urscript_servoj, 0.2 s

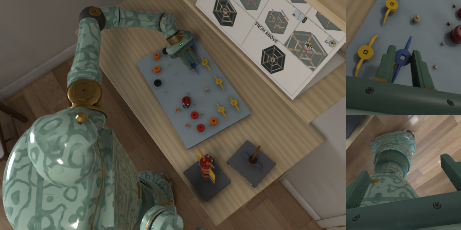R joints 117 46 -80 139 -101 116 -123, 282 -159 293, 0 0 -100, 0 -100 0, 110. L joints 82 92 -106 85 -46 58 -113, 409 497 75, 42 -58 -70, -81 -58 -1, 25. Torso joints 339. Base. Camera 380 -198 1187, -6 40 -92, 99 -10 -11
servoj([2.0368, 0.8024, -1.3997, 2.4318, -1.7705, 2.0321, -2.1505]) # right
rq_move(0) # right
servoj([1.4261, 1.6030, -1.8465, 1.4841, -0.8000, 1.0121, -1.9639]) # left
rq_move(198) # left
set_torso([0.339])
set_base([0.000, 0.000, 0.0000])

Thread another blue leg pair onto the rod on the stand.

servoj([2.0365, 0.8032, -1.4002, 2.4316, -1.7711, 2.0319, -2.1515]) # right
servoj([1.4543, 1.6732, -1.7487, 1.6994, -0.9666, 0.9478, -1.6744]) # left
rq_move(221) # left
set_base([0.000, 0.000, -0.0001])
